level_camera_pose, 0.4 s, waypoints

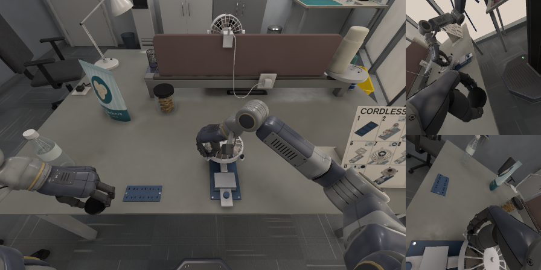R 18 508 369, 0 100 0, -91 0 41, 4, tips 15 35 124, 24 54 125, 6 54 125, -10 43 56, -22 42 51. L -287 466 177, 0 100 0, -98 0 -18, 49, tips 15 -14 124, 24 -79 126, 6 -79 125, -10 -43 56, -22 -41 51. Base. Head 0 48. Camera 619, 0 74 67, 100 0 0
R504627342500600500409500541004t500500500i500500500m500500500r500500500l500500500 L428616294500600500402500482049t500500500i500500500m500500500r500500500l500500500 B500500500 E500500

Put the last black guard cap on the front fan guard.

R505629343500600500408500540000t501507498i498494498m500497499l501500500 L428616294500600500402500482035t501485498i499507500m500507498l501501501 B500499500 E499500
